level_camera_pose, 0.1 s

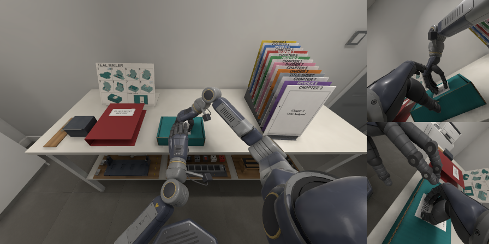R 6 486 439, 0 100 0, -100 0 2, 29, tips 14 24 125, 21 69 126, 4 68 126, -12 67 122, -27 69 109. L 5 436 349, 8 56 83, 1 83 -56, 96, tips 15 12 123, 21 -106 124, 4 -106 125, -13 -106 121, -28 -104 102. Base. Head -14 44. Camera 1373, 0 70 72, 100 0 0
R501622360500600500400500502029t500500500i500500500m500500500r500500500l500500500 L501609337508556583501583444096t500500500i500500500m500500500r500500500l500500500 B500500500 E500500

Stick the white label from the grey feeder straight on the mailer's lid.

R502617358500600500400500502059t501481499i500519499m501514500r500511500l500514500 L495607337511561578497579439096i500501500l500499500
